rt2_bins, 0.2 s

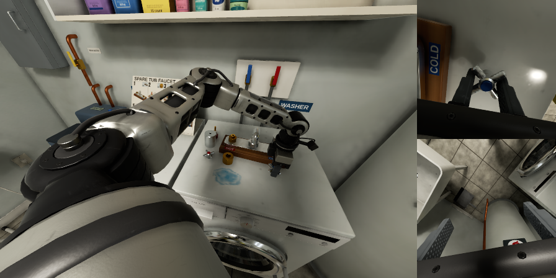R 358 -309 420, 0 0 -100, 0 100 0, 110. L 505 212 48, 0 0 -100, -82 -57 0, 34. Base. Head 55 38. Camera 90 71 475, 46 64 -61, 82 -58 0

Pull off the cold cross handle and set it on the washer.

0 128 128 128 128 128 128 0 127 128 113 128 128 120 200 128 128 128 128 128
